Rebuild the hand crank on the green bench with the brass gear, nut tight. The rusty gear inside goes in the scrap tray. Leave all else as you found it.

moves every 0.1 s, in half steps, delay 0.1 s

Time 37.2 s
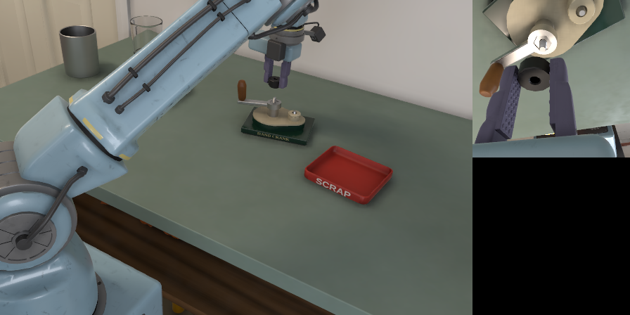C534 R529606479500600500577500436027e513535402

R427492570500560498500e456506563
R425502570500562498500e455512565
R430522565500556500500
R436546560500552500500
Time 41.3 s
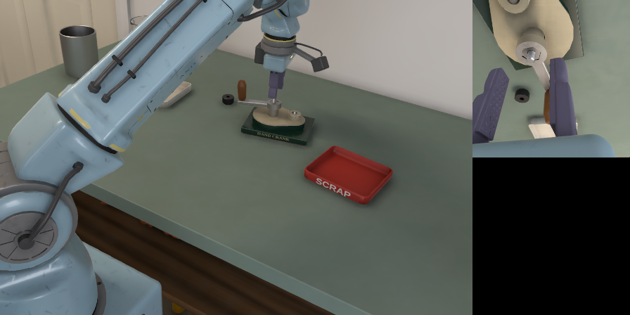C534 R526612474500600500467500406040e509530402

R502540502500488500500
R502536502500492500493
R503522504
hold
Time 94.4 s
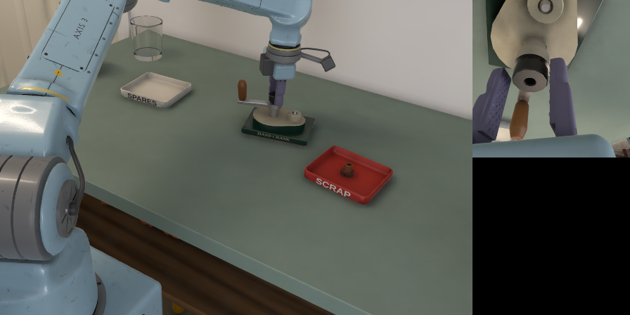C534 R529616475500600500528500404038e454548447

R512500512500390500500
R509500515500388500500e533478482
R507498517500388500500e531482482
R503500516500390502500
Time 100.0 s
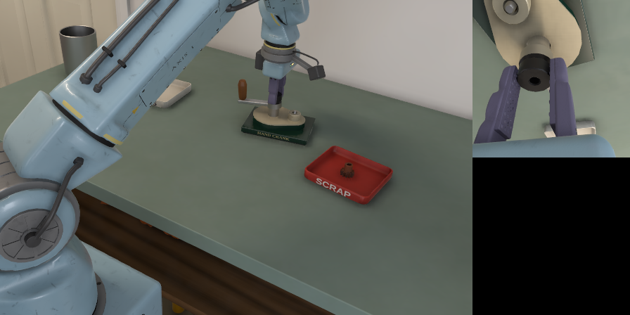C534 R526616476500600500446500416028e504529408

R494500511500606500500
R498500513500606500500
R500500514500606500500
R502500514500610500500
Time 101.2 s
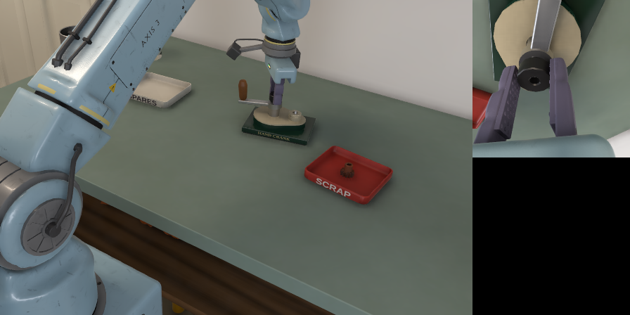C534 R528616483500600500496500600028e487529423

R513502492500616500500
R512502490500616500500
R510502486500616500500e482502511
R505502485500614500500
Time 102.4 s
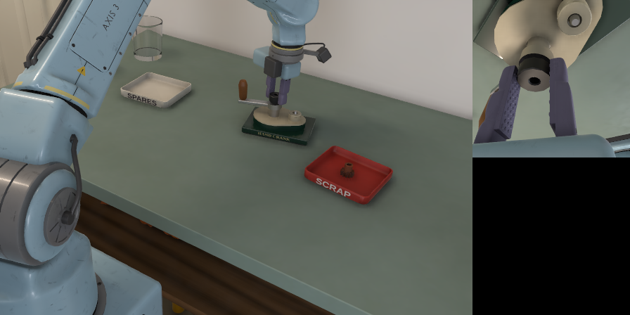C534 R530617476500600500554501416028e468533434

R491502497498548500500
R491502497500548500500e455532534
R493504497498548500500e437562554
R494502499498548498500e436586560
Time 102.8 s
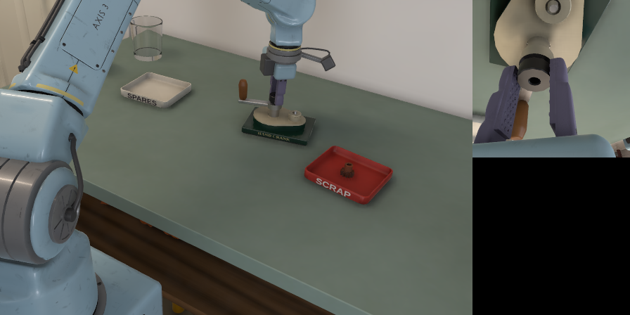C534 R529617476500600500518501402028e462536439

R494502499500542500500e446590552
R496502501500524500500
hold
hold
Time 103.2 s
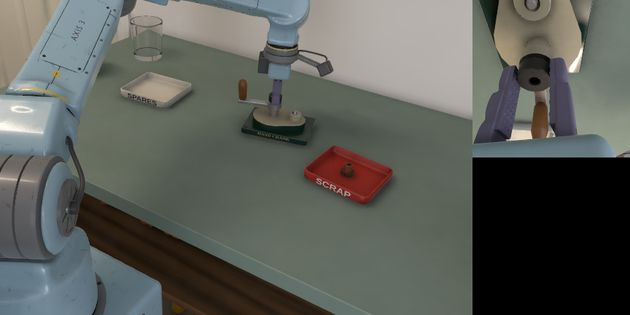C534 R528617476500600500488500401028e451551449

R498502500500500498511
Re493514507
R500500502
R500500502
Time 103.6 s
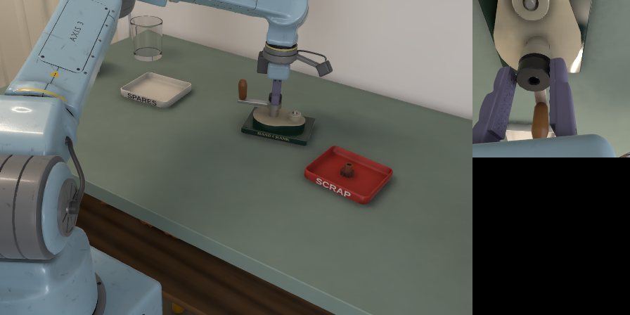C534 R527617476500600500488500401038e450553449

R500500500
R499500496e497510505
R501500494500492500500e495516507
R505500495498466500500e503514506
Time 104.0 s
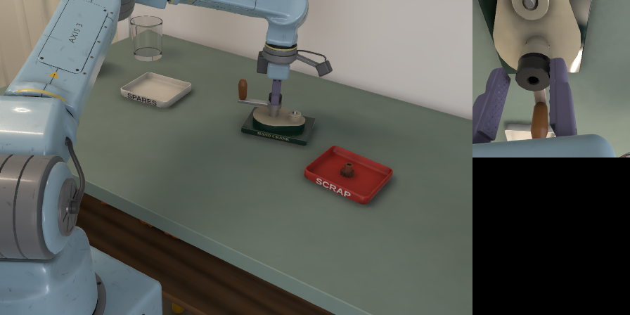C534 R527617475500600500488500401039e450554450

R510500498498438500500
R513502504500418500500
R515500505500408502500
R514500508500402502500
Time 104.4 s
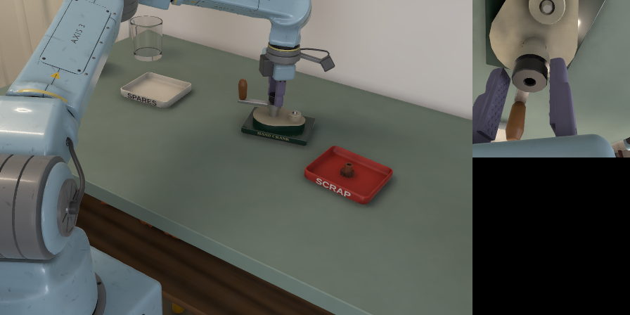C534 R529617475500600500530500405039e452553449

R512498510500396500500
R508498513500396500500
R507500517500394500500
R505500515500396500500
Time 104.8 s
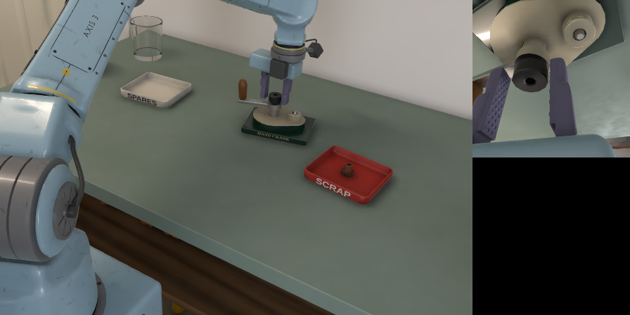C534 R532617477500600500588500453039e459545444

R501498516500394502500
R499500514500396502500
R495500515500394500500
R490500514500394500500
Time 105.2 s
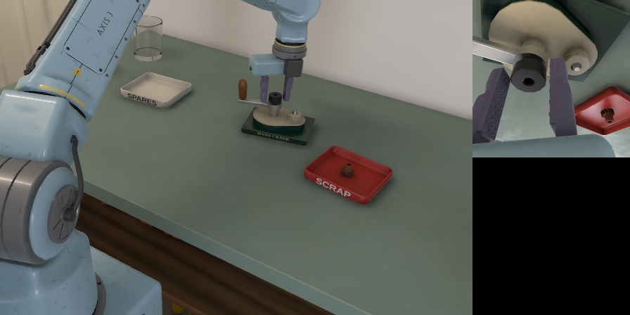C534 R532617481500600500595500531039e466540440

R490500512500394500500
R488500510500396500500
R485500507500396500500
R484500503500396500500
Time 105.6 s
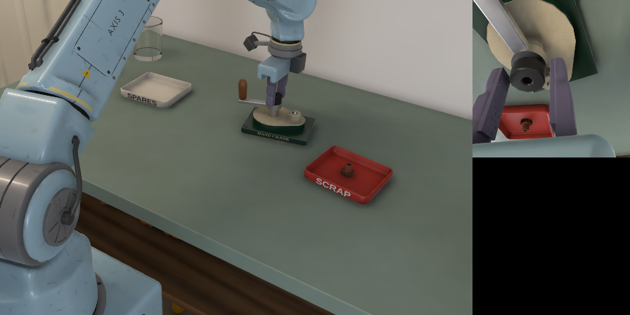C534 R530617483500600500543500590039e471536436

R484500501500394500500
R483500497500394500500
R484500493498398500500
R488498492500410500500
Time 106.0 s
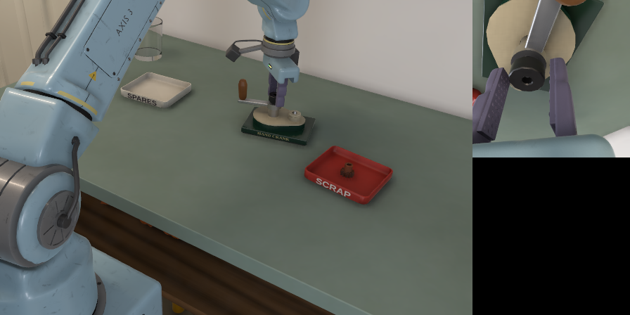C534 R526617484500600500464500593039e475531431

R491500494500422500500
R495500495500454500500
R498500498500484500500
R500500500
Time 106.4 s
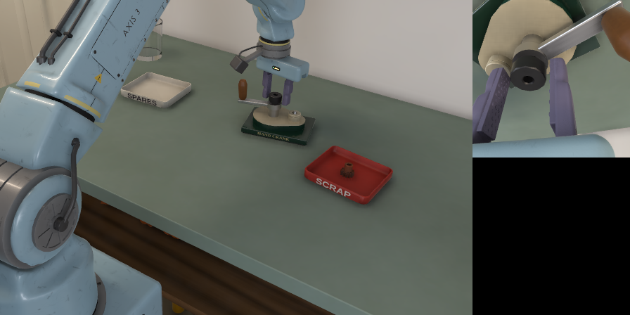C534 R524617482500600500420500560039e478528427

hold
R500500500500500500492
R504500497
R507500493500500500488
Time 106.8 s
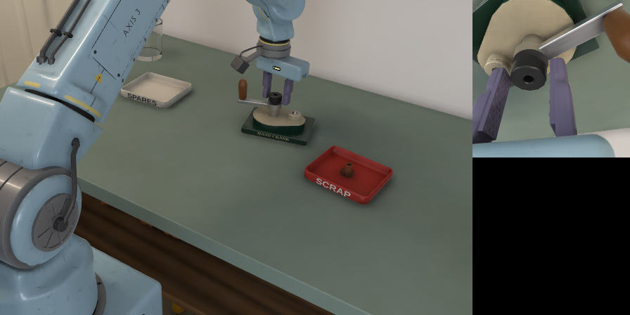C534 R524617482500600500420500559035e478528427

hold
R502500498500504500497
R502500500500518500500
R502500502500534500500
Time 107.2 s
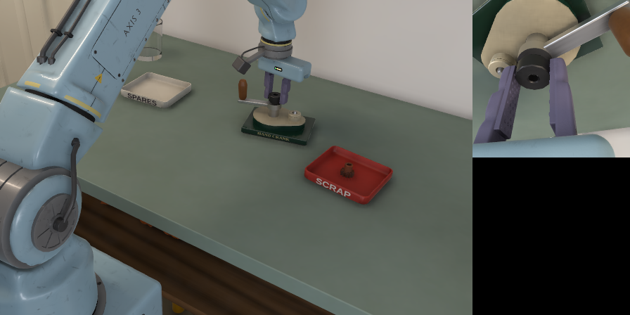C534 R525617482500600500421500562028e478528426

R504500501498556500500
R507500503500578500500
R511500504500596500500e476518525
R511500502500606500500e475522529
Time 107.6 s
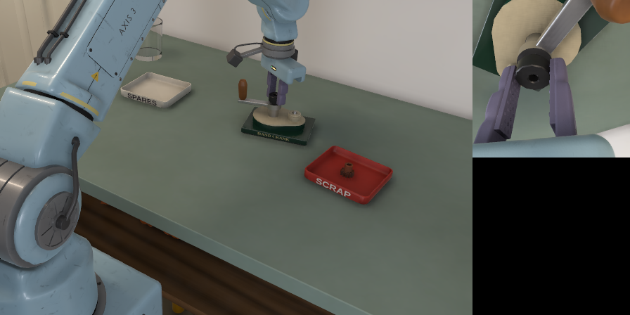C534 R527617482500600500459500591028e476530429

R512500500500612500500e476520527
R512500498500610500500
R511500496500612500500
R509502494500610500500
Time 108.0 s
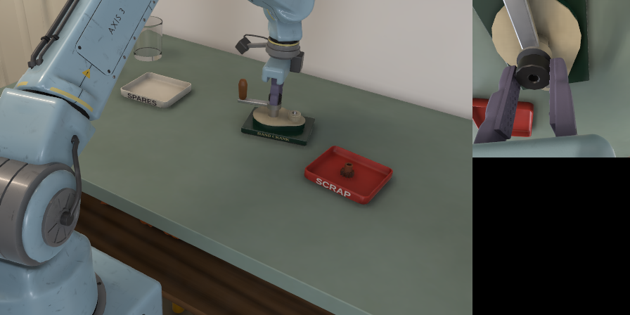C534 R530617482500600500541500591028e471534435

R507502495500610500500
R507502493500612500500
R504502489500610500500
R502502489500608500500
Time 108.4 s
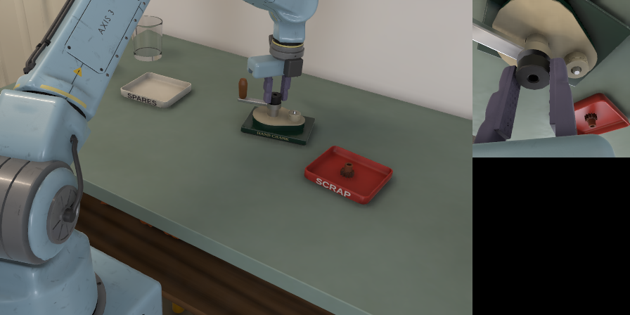C534 R531617480500600500595500530028e466539439

R500502490500600500500
R499502492500582500500
R499502492500564500500
R499502494500546498500
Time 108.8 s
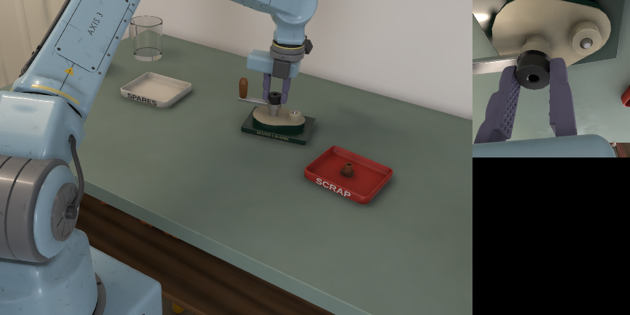C534 R531617478500600500592500461028e460543443

R502502498500526500500e490514510
R502502500500508500500
hold
hold
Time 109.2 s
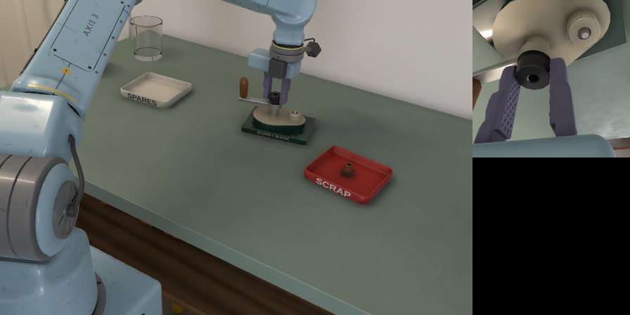C534 R531617478500600500584500446028e458545445

R500500498500522500500
R498500498500550500500
R493500497500578498500
R491500496500600498500
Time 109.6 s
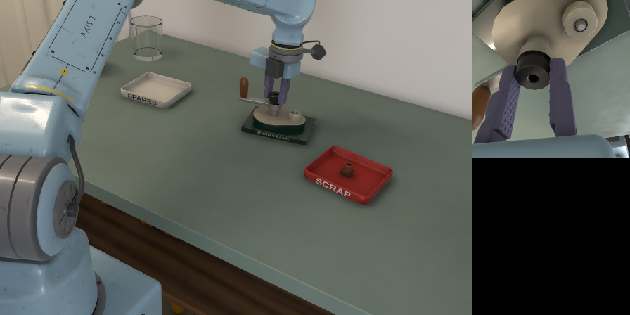C534 R530617477500600500568500426028e457547446

R489500496500608500500
R489500498500604500500
R492500499500580498500e476556523
R496500499498554498500e480562522
